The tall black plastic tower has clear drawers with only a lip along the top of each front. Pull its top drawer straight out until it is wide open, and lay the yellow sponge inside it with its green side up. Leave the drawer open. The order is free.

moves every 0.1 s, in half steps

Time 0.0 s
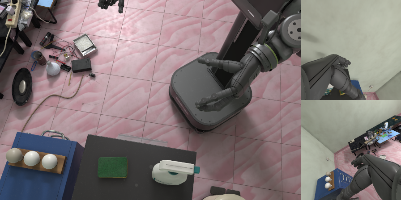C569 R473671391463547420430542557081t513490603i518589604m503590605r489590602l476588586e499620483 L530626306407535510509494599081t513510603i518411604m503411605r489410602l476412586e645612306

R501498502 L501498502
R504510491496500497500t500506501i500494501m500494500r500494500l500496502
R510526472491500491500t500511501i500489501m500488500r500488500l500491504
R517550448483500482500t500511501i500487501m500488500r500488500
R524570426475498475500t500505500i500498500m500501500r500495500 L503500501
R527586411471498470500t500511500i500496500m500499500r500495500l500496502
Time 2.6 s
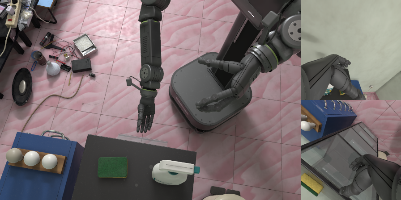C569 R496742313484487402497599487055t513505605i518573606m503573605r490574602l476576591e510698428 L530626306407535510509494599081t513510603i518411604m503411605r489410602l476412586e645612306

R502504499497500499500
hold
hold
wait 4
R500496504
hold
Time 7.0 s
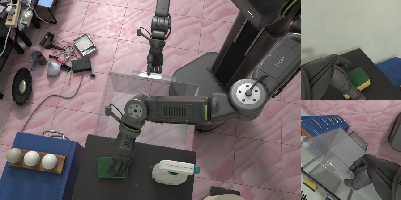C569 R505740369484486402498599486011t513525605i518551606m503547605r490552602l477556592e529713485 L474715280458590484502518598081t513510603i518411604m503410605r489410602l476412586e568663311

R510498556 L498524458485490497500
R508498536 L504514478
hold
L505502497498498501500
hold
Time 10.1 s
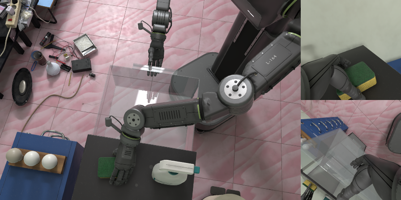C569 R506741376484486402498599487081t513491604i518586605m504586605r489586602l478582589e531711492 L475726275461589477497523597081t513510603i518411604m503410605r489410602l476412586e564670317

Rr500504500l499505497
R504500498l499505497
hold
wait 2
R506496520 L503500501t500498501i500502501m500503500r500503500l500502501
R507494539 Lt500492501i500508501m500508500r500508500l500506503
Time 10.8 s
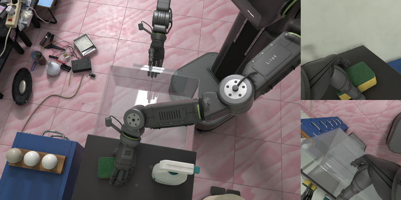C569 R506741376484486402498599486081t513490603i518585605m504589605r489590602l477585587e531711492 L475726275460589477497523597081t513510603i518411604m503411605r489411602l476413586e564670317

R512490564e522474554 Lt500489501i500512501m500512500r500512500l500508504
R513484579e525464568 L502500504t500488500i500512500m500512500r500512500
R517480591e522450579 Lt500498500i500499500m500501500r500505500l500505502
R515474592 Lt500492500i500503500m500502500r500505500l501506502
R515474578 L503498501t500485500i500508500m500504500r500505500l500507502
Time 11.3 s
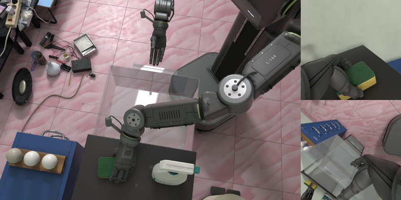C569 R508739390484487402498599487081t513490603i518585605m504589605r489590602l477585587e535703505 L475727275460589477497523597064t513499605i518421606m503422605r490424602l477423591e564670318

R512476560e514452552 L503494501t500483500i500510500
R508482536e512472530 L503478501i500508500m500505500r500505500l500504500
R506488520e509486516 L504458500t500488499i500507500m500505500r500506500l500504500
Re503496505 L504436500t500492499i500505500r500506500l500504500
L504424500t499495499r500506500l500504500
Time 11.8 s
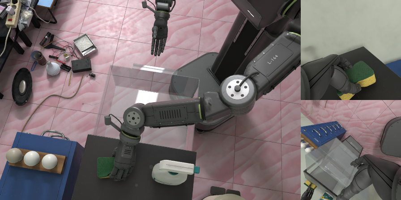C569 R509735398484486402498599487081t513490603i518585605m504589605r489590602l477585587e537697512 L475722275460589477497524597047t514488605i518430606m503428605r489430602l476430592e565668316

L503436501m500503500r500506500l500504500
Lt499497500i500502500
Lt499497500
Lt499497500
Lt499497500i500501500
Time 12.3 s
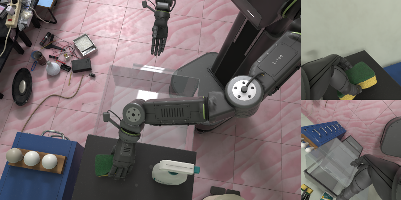C569 R509735398484486402498599486081t513490603i518585605m504589605r489590602l477585587e537697512 L475714275461589477497523597049t514492605i518431606m503430606r489433602l476433592e566663313

hold
hold
Lt499496500
L502498499
hold
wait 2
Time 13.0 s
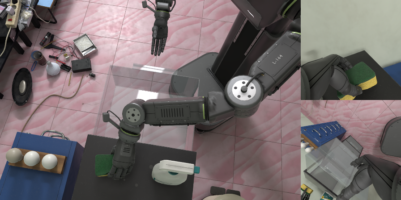C569 R509735398484486402498599486081t513490603i518585605m504589605r489590602l477585587e537697512 L475714275461589477497523597051t513494605i518430606m503430606r489433602l476433592e566663313

L507500526500502500500t499496500e503488496
L510502553502504499500e505474493
L517504591504508498500e502458490
L521506616504510495500e496440497
L525508632504510495500e488434507
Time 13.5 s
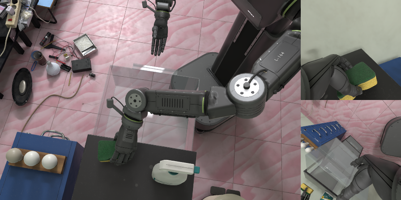C569 R510735398484486402498599486081t513490603i518585605m504589605r489590602l477585587e537697512 L477715288460589480501522597052t513495605i518430606m503430606r489433602l476433592e567658312

Re497500499 L527510640503510494500e478436519
L531512642505510493500e474440528
L530516641505510493500e464448539
L530534627505510493500e468474538
L528560607505510493500e468502538
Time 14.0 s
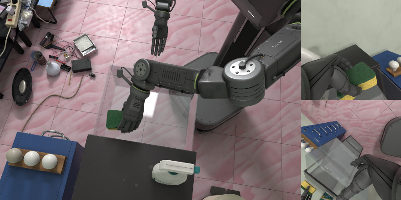C569 R509735398484486402498599486081t513490603i518585605m504589605r489590602l477585587e537697512 L481717312462591484508520598052t513495605i518430606m503430606r489433602l476433592e562647317

Re500500500 L524592574503510494500e476544527
L519618540504510495500e484576520
L516636514
L514642501
L514644497
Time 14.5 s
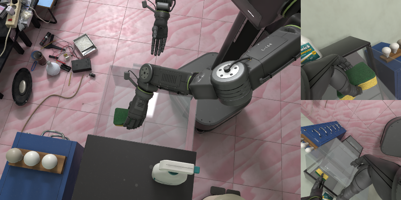C569 R509735398484486402498599487081t513490603i518585605m504589605r489590602l477585587e537697512 L485742321464593488514518597052t513495605i518430606m503430606r489433602l476433592e559660321

L512644498500502500500
L512644498e508620545
L512642498e513622554
L512630498
L511612499
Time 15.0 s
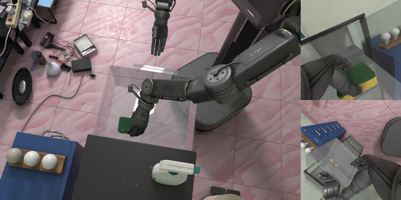C569 R509735398484486402498599487081t513490603i518585605m504589605r489590602l477585587e537697512 L486767321464593489515517597052t513495605i518430606m503430606r489433602l476433592e559681330

L506582499
L506556499
L504530498
hold
hold
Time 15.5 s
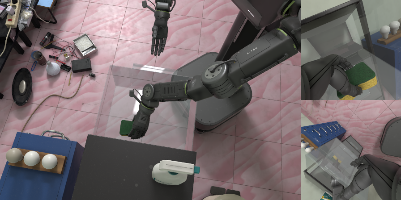C569 R509735398484486402498599486081t513490603i518585605m504589605r489590602l477585587e537697512 L487778321464593489515517597052t513495605i518430606m503430606r489433602l476433592e561691338

hold
hold
Li500500499m500500499
Lt499500500i500495500m500495500r500496501l500496500
L502496499t499509500i500489501m500487501r500488501l500487498
L502494499t500514499i500483499m500483500r500479500l501483496
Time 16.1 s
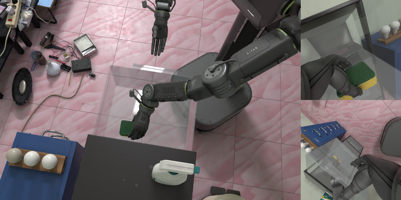C569 R509735398484486402498599486081t513490603i518585605m504589605r489590602l477585587e537697512 L487779321464593489515518597057t513497605i518427606m503427605r489430603l476430592e561691339

L502492499t500513498m500486499r501482498l500485494
L502488499i500493498
L502470499t500503499r500496499
L502446499r500499500
L500414500
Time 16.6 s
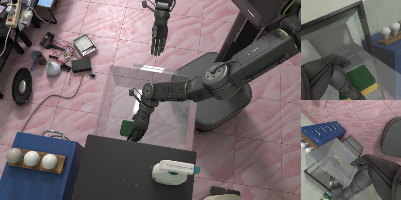C569 R509735398484486402498599486081t513490603i518585605m504589605r489590602l477585587e537697512 L487775321464593489515518597081t513511603i518411604m503411605r489410602l477415587e560688335

L498390501
L495374503
L494368506
L493364508500498500500
L495364512
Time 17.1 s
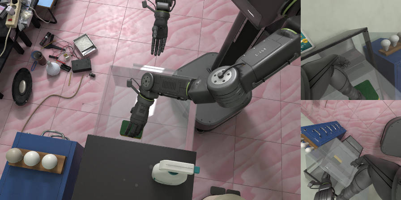C569 R509735398484486402498599486081t513490603i518585605m504589605r489590602l477585587e537697512 L486753321464592488514518597081t513511603i518411604m503411605r490410602l477415587e559671324

L495364516498496501500
L497366520498494501500e496410484
Re498502496 L498370522497492504500e492404498
L498378522e487398509
L500390521497494504500e490400515
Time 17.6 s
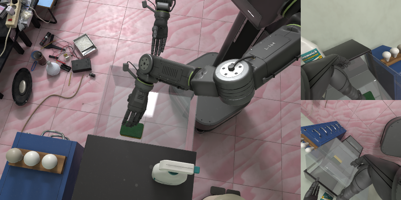C569 R509735398484486402498599486081t513490603i518585605m504589605r489590602l477585587e537697512 L484728325463592486510519598081t513511603i518411604m503411605r490410602l477414587e559654321

L500406516498494501500e492414518
L501434511e493438517
L501462506
hold
Ll500498499
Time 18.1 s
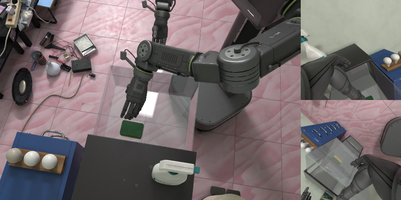C569 R509735398484486402498599486081t513490603i518585605m504589605r489590602l477585587e537697512 L484715327463591484508520598081t513511603i518411604m503411605r490410602l476414587e558642323

hold
hold
hold
hold
hold
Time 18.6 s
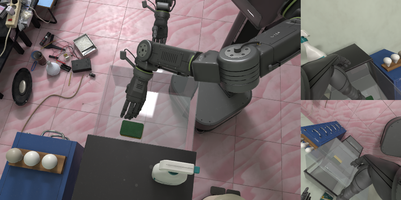C569 R509735398484486402498599486081t513490603i518585605m504589605r489590602l477585587e537697512 L484715327463591484508520598081t513511603i518411604m503411605r490410602l476412586e557642323

hold
hold
hold
hold
hold
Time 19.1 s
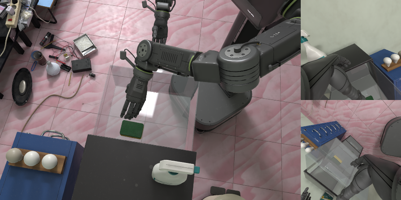C569 R509735398484486402498599486081t513490603i518585605m504589605r489590602l477585587e537697512 L484715327463591484508520598081t513511603i518411604m503411605r490410602l476412586e557642323

done
